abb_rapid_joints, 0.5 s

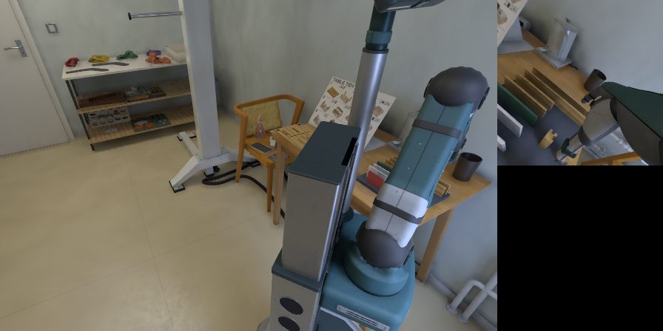R joints -73 19 115 8 16, 201 534 873, -14 9 -99, 49 87 1, 69, tips 15 -11 124, 16 103 124, 6 44 74. Torso joints 499. Base. Camera -15 -508 1475, -39 74 -56, 89 46 -2
MoveAbsJ [-72.8,18.8,114.7,7.8,15.6], vmax, fine, tool0;
g_MoveTo 69.2;
Set_thumb [15.4,-10.6,123.5];
Set_index [15.7,103.4,124.3];
Set_middle [5.8,43.7,74.3];
Set_torso [498.9];
Set_base [0.0,0.0,0.0];

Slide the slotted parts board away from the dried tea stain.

MoveAbsJ [-65.1,22.0,111.7,8.2,10.9], vmax, fine, tool0;
Set_thumb [15.4,-10.1,123.9];
Set_index [15.7,103.2,124.8];
Set_middle [5.8,43.8,74.3];
